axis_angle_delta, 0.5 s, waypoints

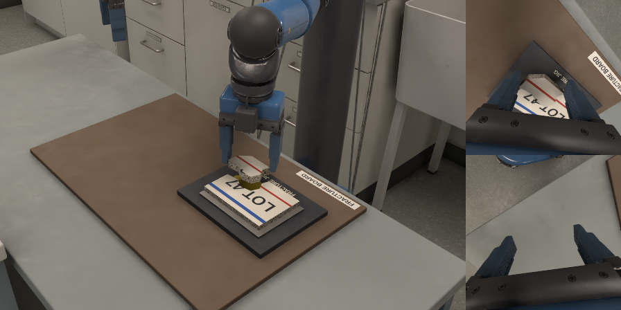R 461 13 121, 0 0 -100, 0 100 0, 94. L 351 514 60, 0 -1 -100, -78 63 0, 71. Base. Camera 682 1209 595, -33 -76 -57, -92 39 1

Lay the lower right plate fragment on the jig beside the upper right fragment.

right position: 0.0 0.0 0.0
left position: 0.1 0.0 -0.5; rotation: 0.99 0.02 -0.16 0.2; gripper: 5.8
base: 0.0 0.0 0.0
